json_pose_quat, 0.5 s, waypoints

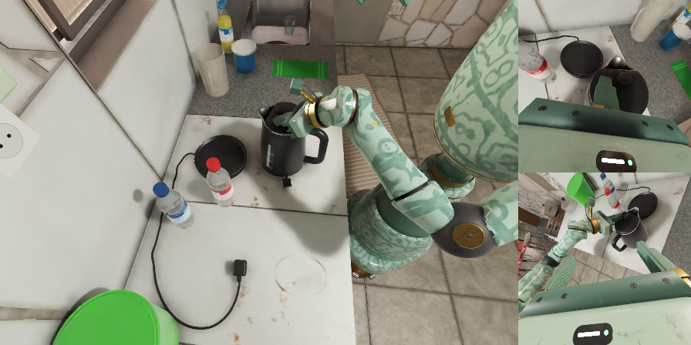R 390 -88 451, 48 61 -63, 51 -78 -36, 110. L 589 57 219, 68 -37 -64, -48 -88 0, 0. Camera 566 522 724, 10 -51 -86, -99 -12 -4
{"right": {"position": [0.390, -0.088, 0.451], "rotation": [0.274, -0.884, -0.188, -0.328], "gripper": 0.110}, "left": {"position": [0.589, 0.057, 0.219], "rotation": [0.105, 0.876, -0.225, 0.413], "gripper": 0.000}}

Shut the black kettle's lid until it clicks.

{"right": {"position": [0.391, -0.088, 0.450]}, "left": {"position": [0.578, 0.060, 0.241], "rotation": [0.104, 0.879, -0.226, 0.406]}}
